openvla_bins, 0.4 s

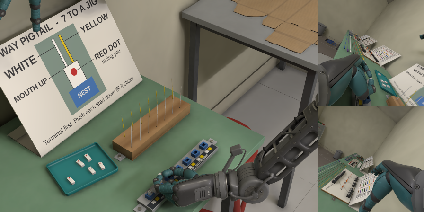R -304 -166 1034, -26 90 35, -61 13 -78, 96, tips 15 -12 123, 21 106 124, 4 106 125, -13 107 122. L -2 168 1186, -77 -21 60, 63 -43 65, 1, tips 17 -34 107, 19 -54 108, 7 -45 63, -11 -43 56. Base. Camera 941, -1 -77 -64

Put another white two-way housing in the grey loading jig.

128 128 128 128 128 128 255 128 128 128 128 128 128 128 128 128 128 128 128 129 131 128 128 128 128 0 128 128 128 128 128 128 128 128 128 128 128 128 128 128 128
